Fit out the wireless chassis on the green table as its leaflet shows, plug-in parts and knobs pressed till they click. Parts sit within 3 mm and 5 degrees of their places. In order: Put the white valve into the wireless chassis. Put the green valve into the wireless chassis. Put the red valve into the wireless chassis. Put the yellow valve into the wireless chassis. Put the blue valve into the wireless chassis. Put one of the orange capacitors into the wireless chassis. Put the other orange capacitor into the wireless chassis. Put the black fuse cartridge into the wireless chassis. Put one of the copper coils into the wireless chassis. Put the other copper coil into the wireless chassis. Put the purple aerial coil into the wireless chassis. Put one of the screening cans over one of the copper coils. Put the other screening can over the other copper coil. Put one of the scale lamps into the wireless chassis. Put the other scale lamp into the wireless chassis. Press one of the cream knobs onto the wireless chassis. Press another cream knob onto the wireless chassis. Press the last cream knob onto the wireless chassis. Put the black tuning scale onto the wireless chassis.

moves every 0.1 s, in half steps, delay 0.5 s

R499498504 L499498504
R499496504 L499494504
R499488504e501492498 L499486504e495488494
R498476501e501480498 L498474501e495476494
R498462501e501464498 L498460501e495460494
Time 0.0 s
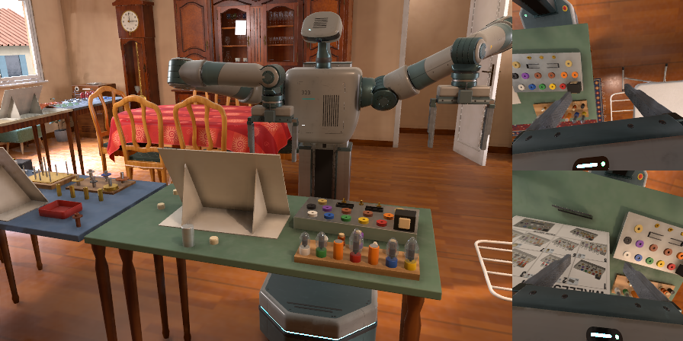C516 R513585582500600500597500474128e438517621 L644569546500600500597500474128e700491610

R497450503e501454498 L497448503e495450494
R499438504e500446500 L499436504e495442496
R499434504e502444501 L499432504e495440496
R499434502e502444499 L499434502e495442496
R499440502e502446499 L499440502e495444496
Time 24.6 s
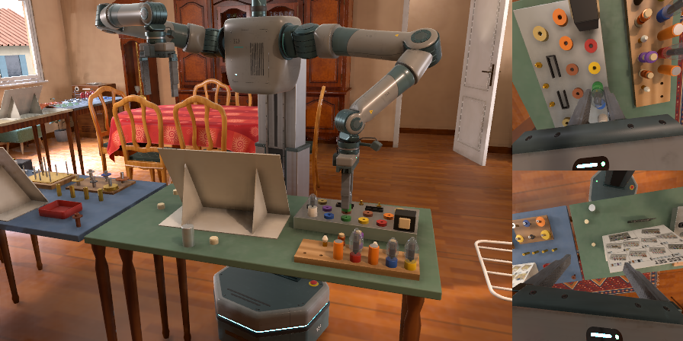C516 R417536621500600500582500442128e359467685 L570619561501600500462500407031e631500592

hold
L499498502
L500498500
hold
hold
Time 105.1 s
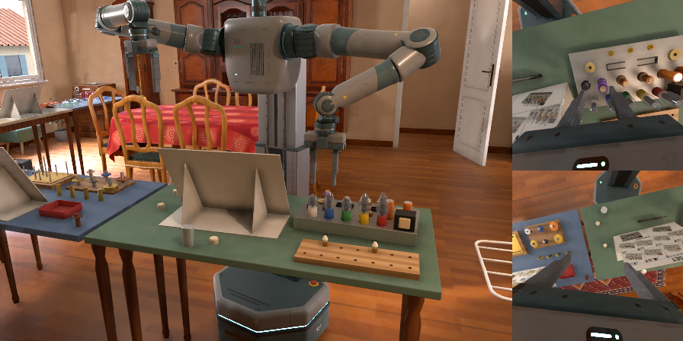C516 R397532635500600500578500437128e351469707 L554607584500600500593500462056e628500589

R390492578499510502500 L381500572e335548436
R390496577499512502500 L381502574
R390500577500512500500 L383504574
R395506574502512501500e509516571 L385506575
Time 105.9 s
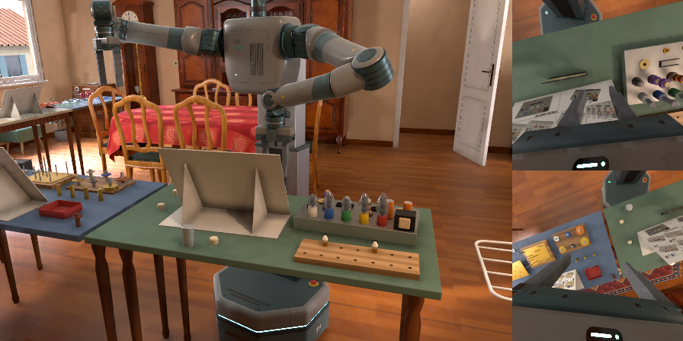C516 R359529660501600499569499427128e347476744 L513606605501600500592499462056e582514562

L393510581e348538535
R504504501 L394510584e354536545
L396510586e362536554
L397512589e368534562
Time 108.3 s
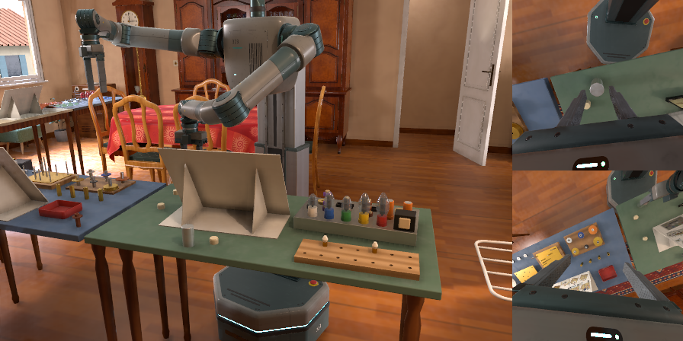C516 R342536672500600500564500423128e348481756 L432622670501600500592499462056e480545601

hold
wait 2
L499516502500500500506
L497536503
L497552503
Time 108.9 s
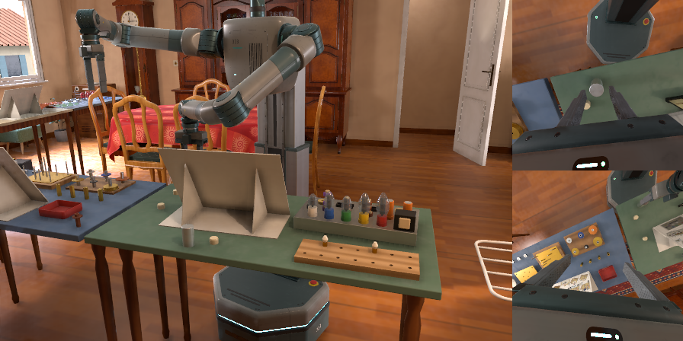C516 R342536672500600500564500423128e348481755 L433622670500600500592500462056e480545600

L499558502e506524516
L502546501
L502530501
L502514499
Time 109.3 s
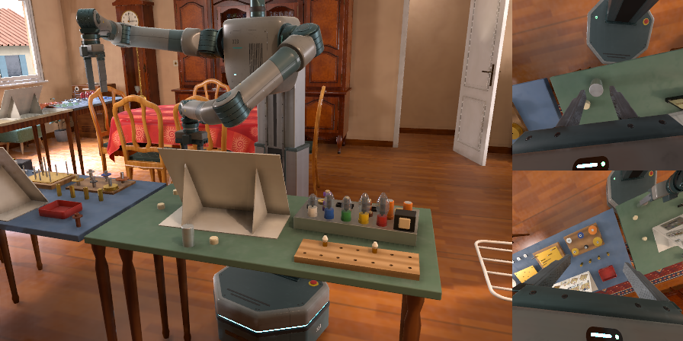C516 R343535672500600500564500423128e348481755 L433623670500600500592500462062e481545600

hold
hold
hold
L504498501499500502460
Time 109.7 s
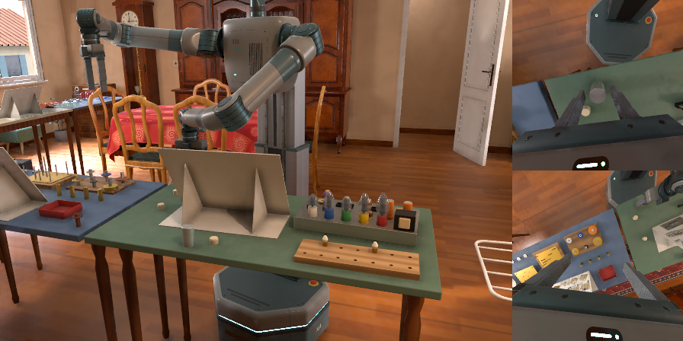C516 R343535672500600500564500423128e348481755 L432632670501600500592499462062e482549603

L504498501499500502460
L504498501500500500460
L502498501500500500490
L502496501500500500490
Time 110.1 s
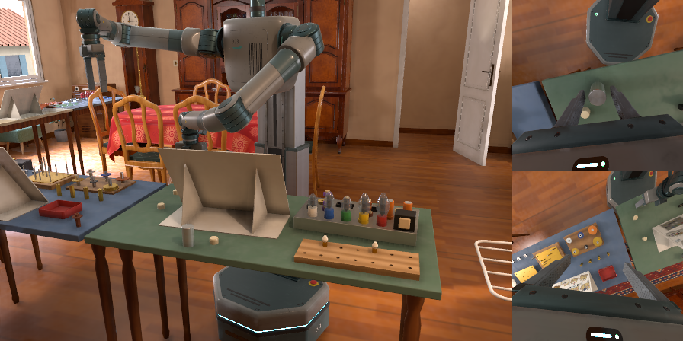C516 R343535672500600500564500423128e348481755 L432634670501600500592499462062e482550603

L504482499500500500490
L509466490
L528454467
L549450439e538466434
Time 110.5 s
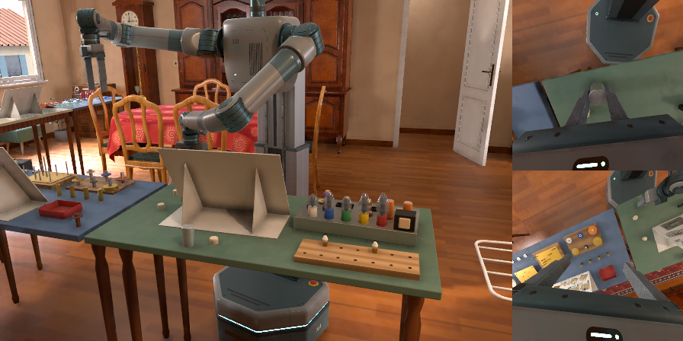C516 R343535672500600500564500423128e348481755 L432634670500600500592500462036e482550603

L570452418e560462413
L581456407e575460407
L589460403e585462408
L590462403e592460412
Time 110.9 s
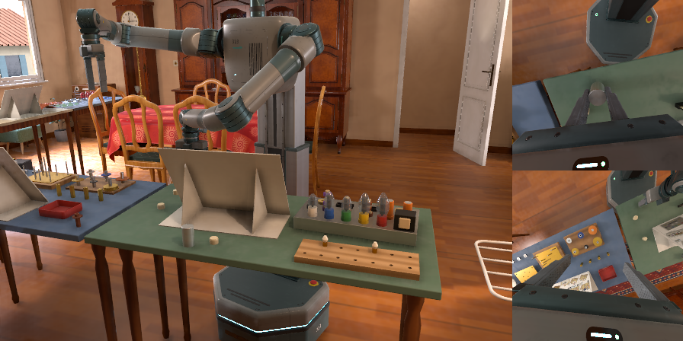C516 R342535672500600500564500423128e348481755 L433631669500600500592500462036e482549602

L592462406e599458416
L594464406e606454422
L598466408e612454428
L601468409e621452433
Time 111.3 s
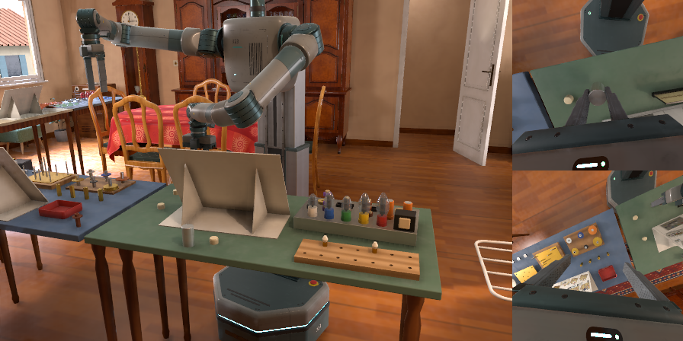C516 R343535672500600500564500423128e348481755 L444623655500600500592500462036e491544589

L603468411e627452441
L604468414e632448449
L606470416e638446457
L609470419e643446466
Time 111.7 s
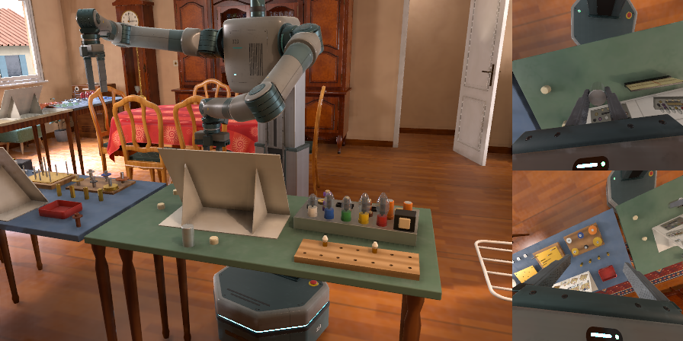C516 R343535672500600500564500423128e349481756 L459617639500600500592500462036e508537574

L610472422e648446476
L612472424e651446488
L615474427e654444499
L616474430e659444511
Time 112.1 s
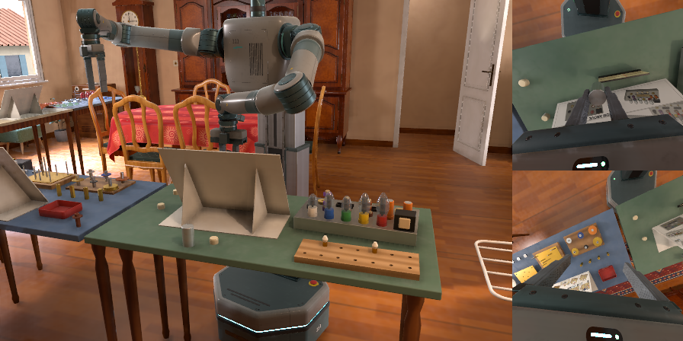C516 R343535672500600500564500423128e349481756 L476612624500600500592500462036e530529564

L619476433e660444523
L619476435e660446536
L620478437e656450549
L624478440e657450562
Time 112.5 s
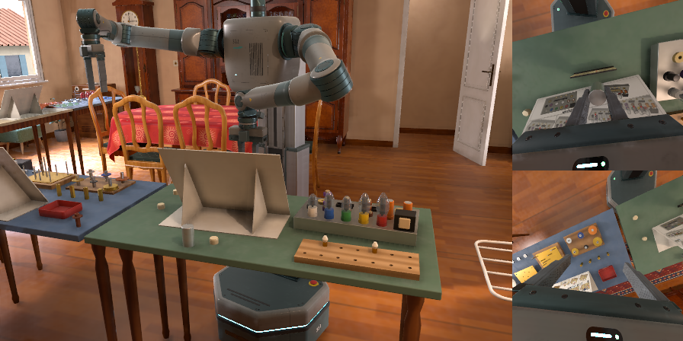C516 R343535672500600500564500423128e349481756 L494607610500600500592500462036e556520559

L625480443e651456575
L626482445e644460585
L627484449e633468595
L627486449e625470601
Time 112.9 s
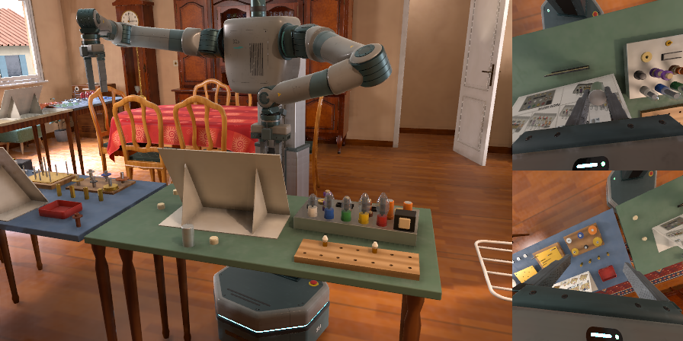C516 R343535672500600500564500423128e349481756 L514603598500600500592500462036e584510562

L628490454
L629494456
L633502459
L627510464
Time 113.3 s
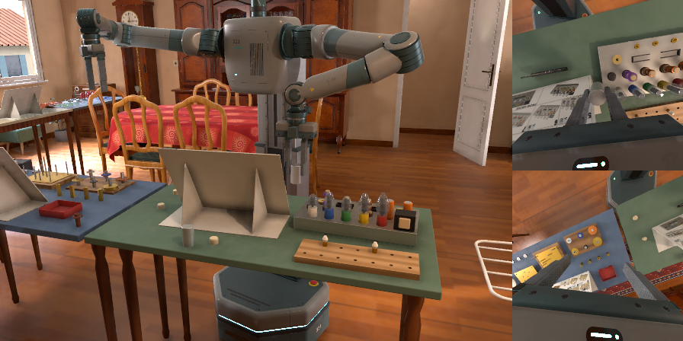C516 R343535672500600500564500423128e349481756 L535600588500600501592500462036e611502575

L600526473
L565536483
L534536491
L513528498
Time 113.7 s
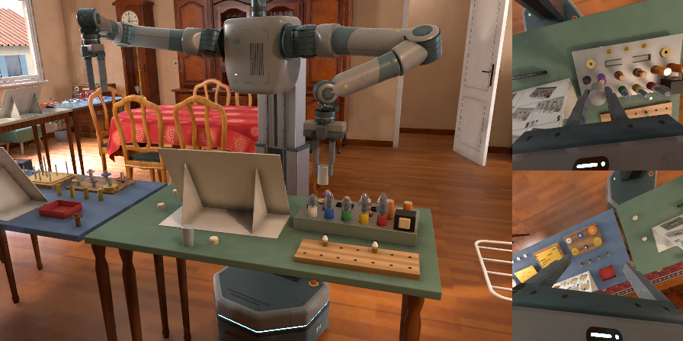C516 R343535672500600500564500423128e348481756 L557598580500600501592500462036e632497593

L504516501
hold
hold
hold
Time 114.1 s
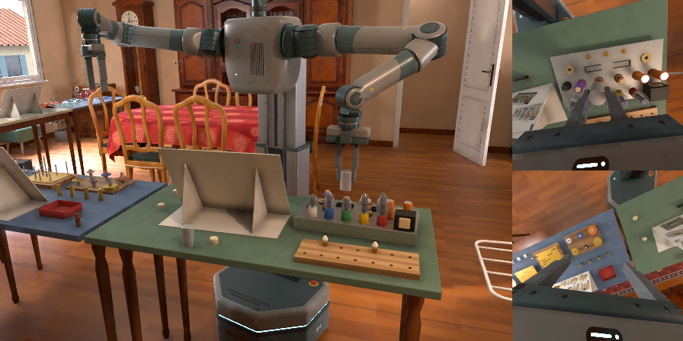C516 R343535672500600500564500423128e348481755 L573603575500600501592500462036e641495605

hold
hold
hold
hold
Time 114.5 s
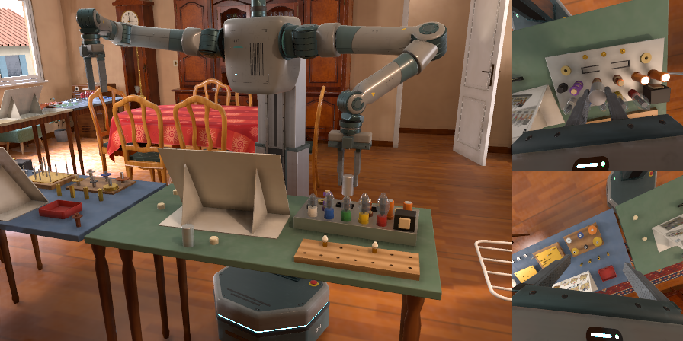C516 R343535671500600500564500423128e348481755 L574606575500600500592500462036e641495605

L498498501
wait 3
L498512501
L498528501
L499552502
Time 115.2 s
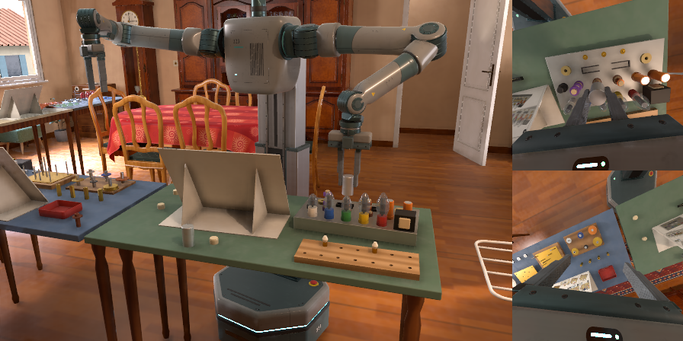C516 R343535672500600500564500423128e348481755 L574606575500600500593500462036e641495605

L501566502
L501558502
L499540502
L501520502
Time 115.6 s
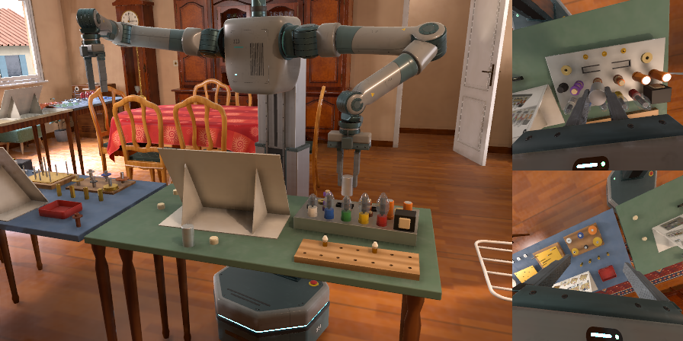C516 R343535672500600500564500423128e348481755 L573607575500600500593500462036e640495604

hold
hold
L499498502
hold
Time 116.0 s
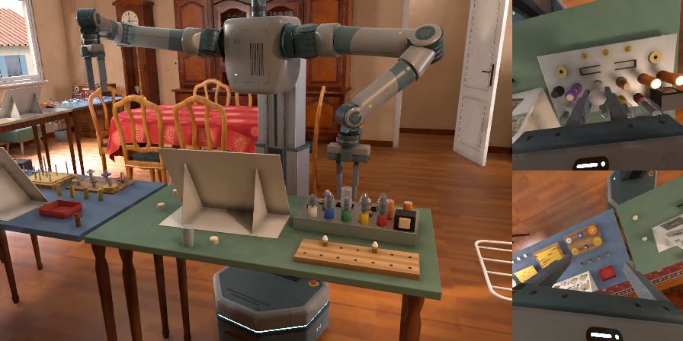C516 R343535671500600500564500423128e348481755 L573617575500600501592500462036e636497599

hold
L501500502
L501504502
L501510502
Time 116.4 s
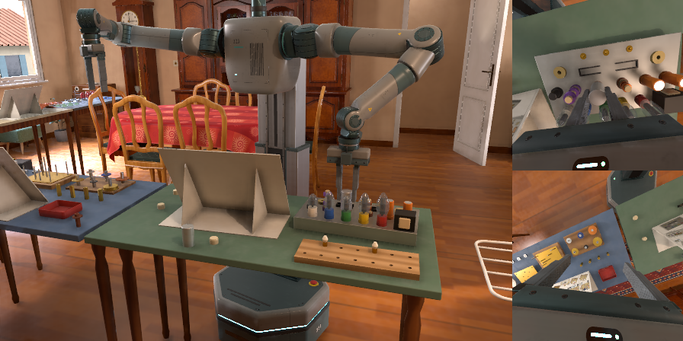C516 R343535672500600500564500423128e348481755 L573619575500600500593500462036e635498597

L501516502
L502518501
L500518500
hold
hold
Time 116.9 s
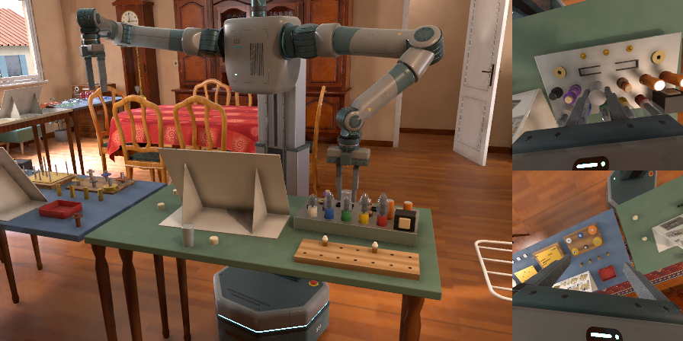C516 R343535672500600500564500423128e348481755 L573619575500600500592500462036e635498597

hold
L499502502500500500525
L499500502
hold
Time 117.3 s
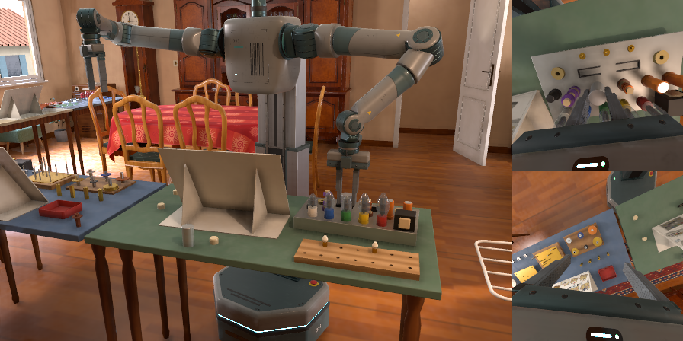C516 R343535672500600500564500423128e348481755 L573623575500600501592500462036e634499596

hold
hold
L501494502
L502474501
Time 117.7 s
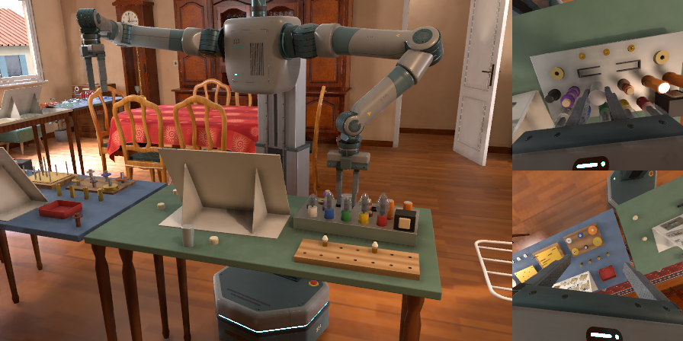C516 R343535672500600500564500423128e348481755 L573623575501600500593500462038e634499595

L500448500
L494424492
L482412482
L464414458
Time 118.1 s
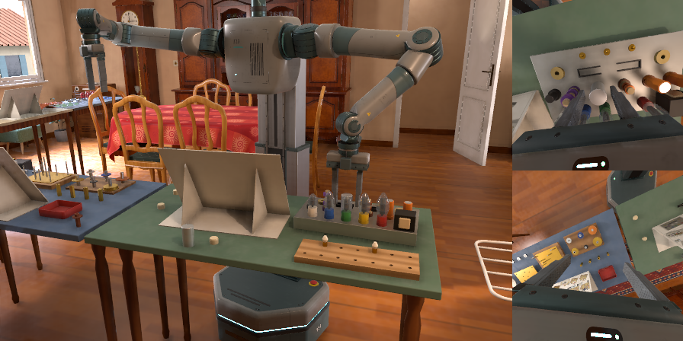C516 R343535672500600500564500423128e348481755 L573623575501600501592500462061e634499595

L442426435
L424444418
L411460412500500500500e432508418
L403472411e419504412
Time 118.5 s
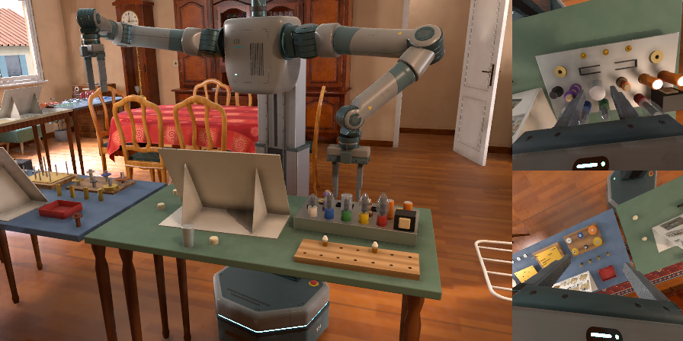C516 R343535672500600500564500423128e348481755 L573616575500600500592500462061e636497599

L398478414e406500408
L394486421e397500410
L390490427
L384496433
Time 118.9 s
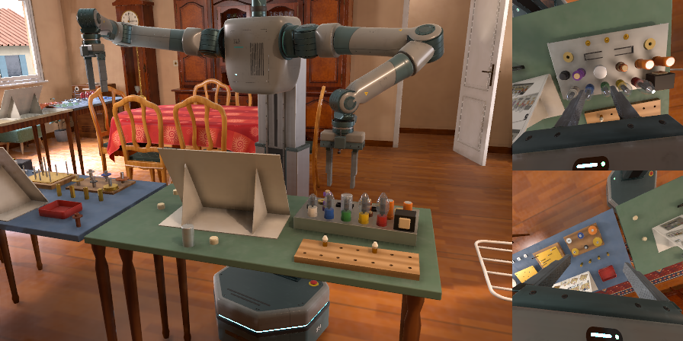C516 R343535672500600500564500423128e348481755 L565603565500600500592500462061e634497595

L380500438
L376506447
L374508455
L371510465e372508446
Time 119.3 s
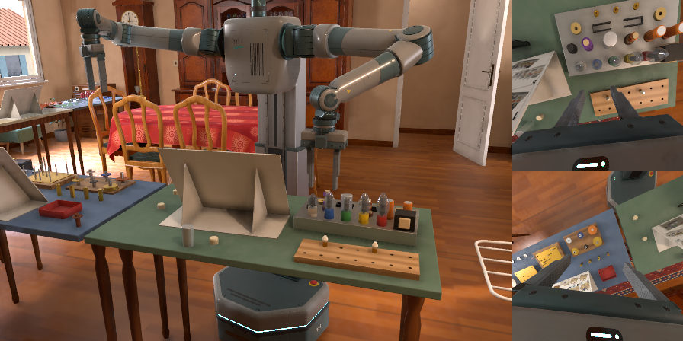C516 R343535671500600500564500423128e348481755 L547599550500600501593500462061e619497580

L370512473
L368514482
L367516491
L367520499
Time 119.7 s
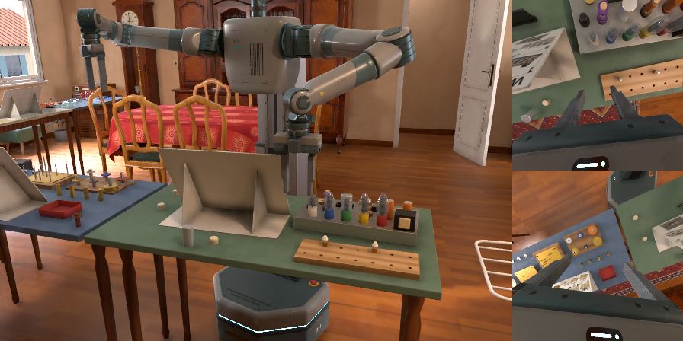C516 R343535672500600500564500423128e349481756 L527599539501600501593500462061e600499568

L369522506
L371524515e371528492
L371526521e371526498
L373530530e376526506
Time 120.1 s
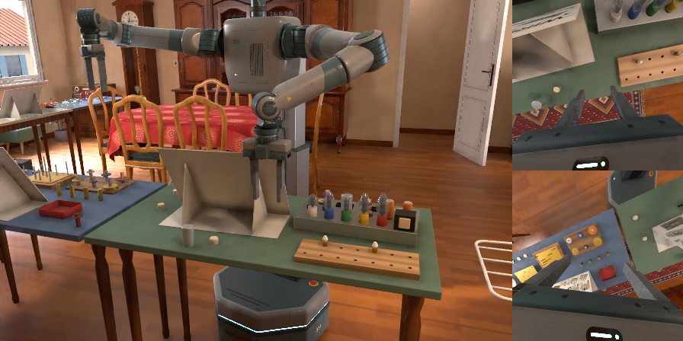C516 R343535672500600500564500423128e349481756 L505602534501600501593500462061e579501559

L375532535e376530512
L378536540
L384542541
L408550536
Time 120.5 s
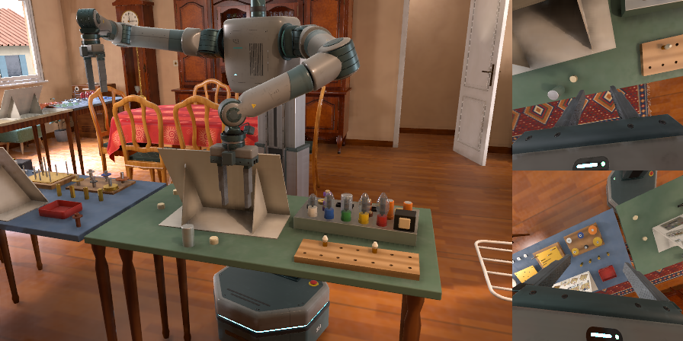C516 R343535672500600500564500423128e349481756 L482606534501600501593499462061e557505556

L436550525
L468544516
L488530507
hold
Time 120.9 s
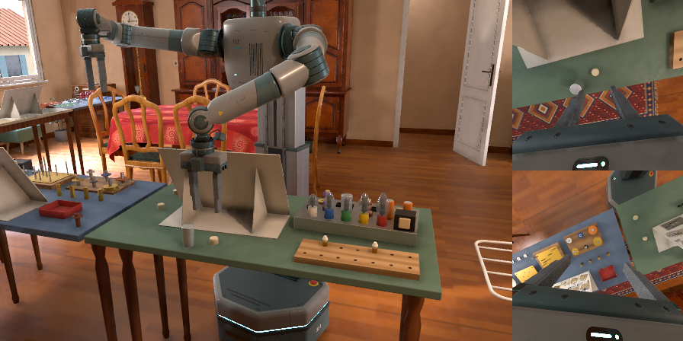C516 R343535672500600500564500423128e349481756 L460611539501600501593499462061e536510558

hold
hold
hold
hold
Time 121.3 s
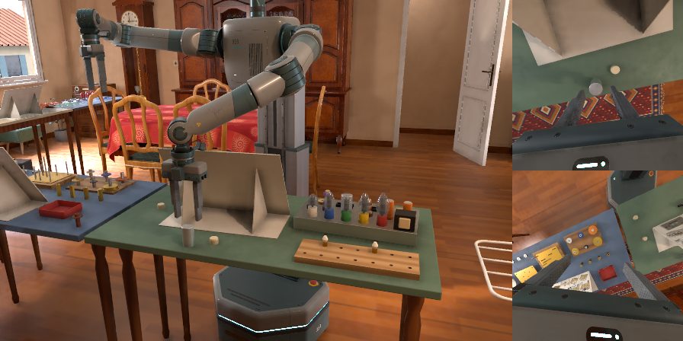C516 R342535672500600500564500423128e349481756 L447620544501600500593499462061e523517562

hold
L506498500
hold
L506498500
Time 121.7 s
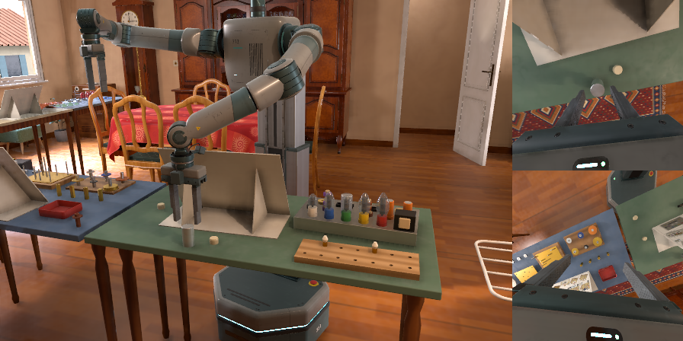C516 R343535672500600500564500423128e349481756 L446622544500600500593500462061e522519563

hold
hold
hold
L502518501
L500536500
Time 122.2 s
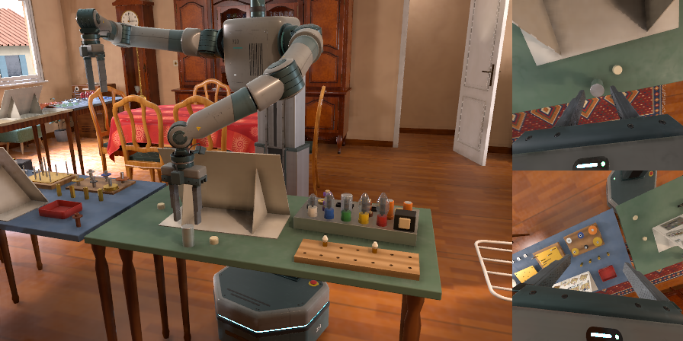C516 R343535672500600500564500423128e349481756 L447622544500600500593500462061e522519562

L500554500e476532518
L500558500
L502546501
L501530502
hold
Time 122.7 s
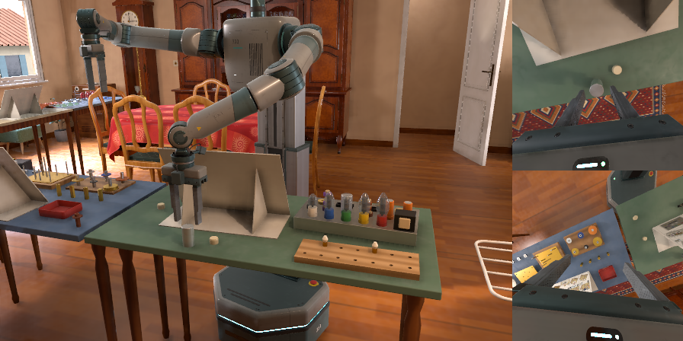C516 R343535672500600500564500423128e349481756 L447623544500600500593500462061e522519562

hold
hold
L504500501500500500460
L504500501500500500460
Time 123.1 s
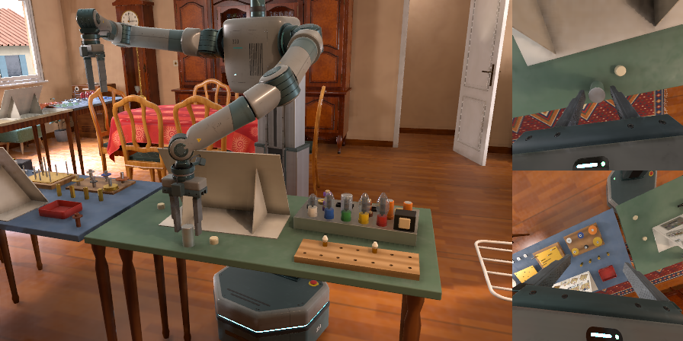C516 R342535672500600500564500423128e349481756 L446632544501600500593500462061e519524565

L502498501500500500460
L502498501499500502490
L502494501499500502490
L506480500500500500490
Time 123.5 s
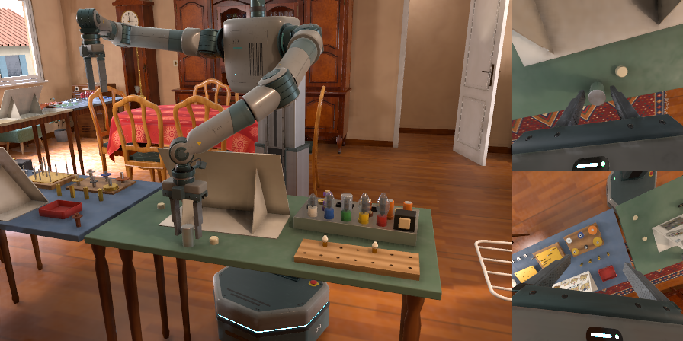C516 R343535672500600500564500423128e349481756 L446634544500600500593500462061e519525566

L515462498500500500500
L544448492
L579440485
L607440483e604450466
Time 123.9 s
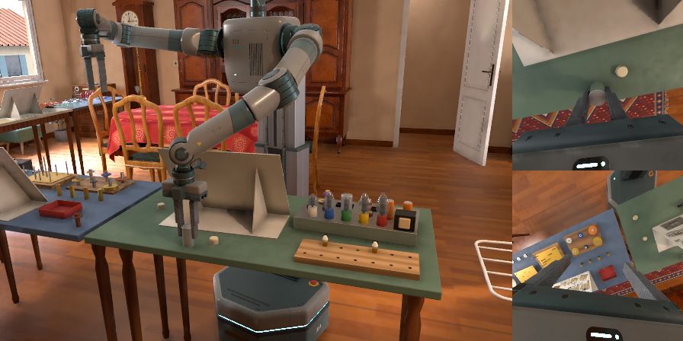C516 R343535672500600500564500423128e349481756 L446634544500600500593500462036e518526566

L622440481
L629444485
L632446488
L633450493e625458493
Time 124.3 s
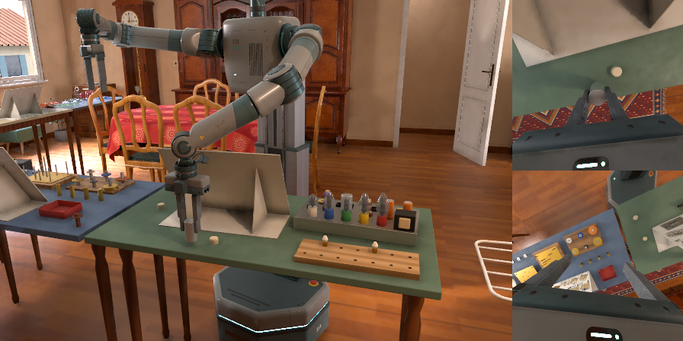C516 R342535672500600500564500423128e349481756 L450628543500600499593500462036e522522563

L635450495e621460500
L635454500e622464508
L637454502e625464515
L638458507e626470524
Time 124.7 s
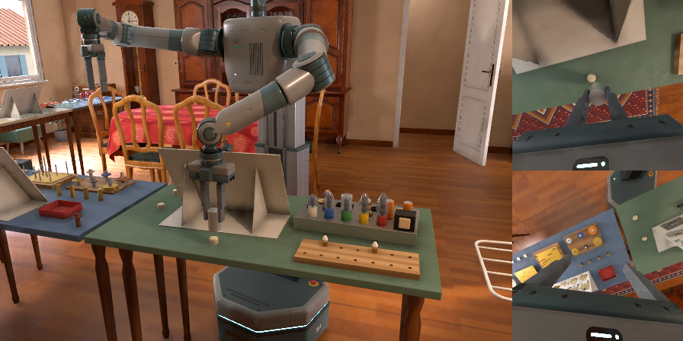C516 R343535672500600500564500423128e349481756 L470618540500600499593500462036e542514558

L636458512e623468529
L635458516
L634460520
L635462524
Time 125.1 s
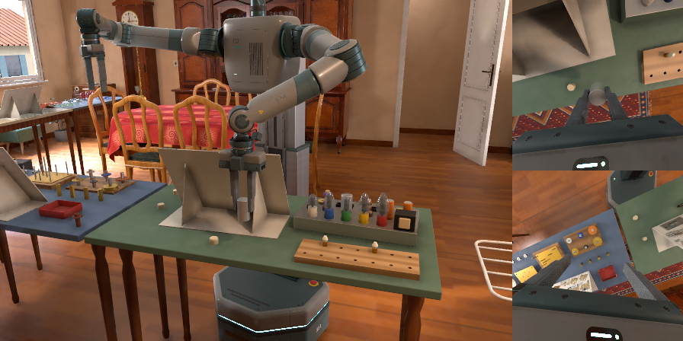C516 R343535672500600500564500423128e349480756 L493610539500600500593500462036e565506557

L635464529
L634468535
L633468538
L631472542
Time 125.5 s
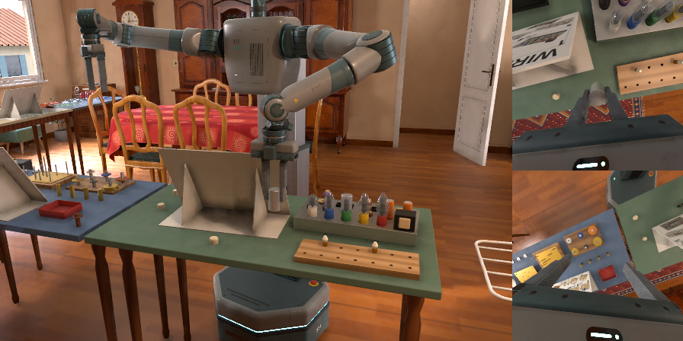C516 R343535672500600500564500423128e349481756 L516603540500600500593500462036e588501562

L630474546
L629480552
L628484556
L626492561
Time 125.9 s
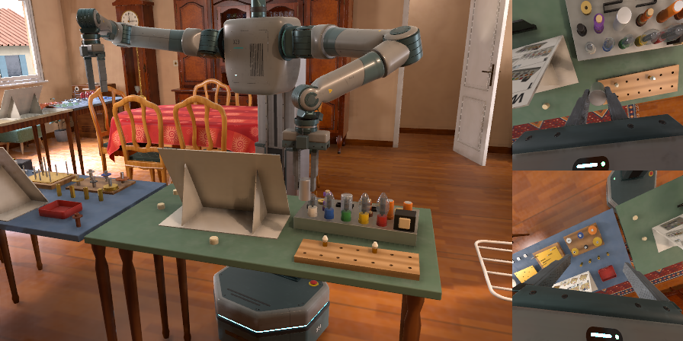C516 R343535672500600500564500423128e349481756 L538597545500600500593500462036e609498573

L625500563
L619516564e566496609
L607534560e552500594
L580552548
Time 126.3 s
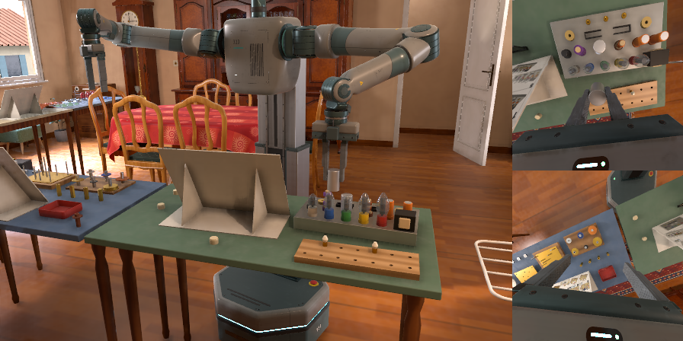C516 R343535672500600500564500423128e349481756 L560593553500600500593500462036e629496589

L551562532
L524554517
L508538507
hold
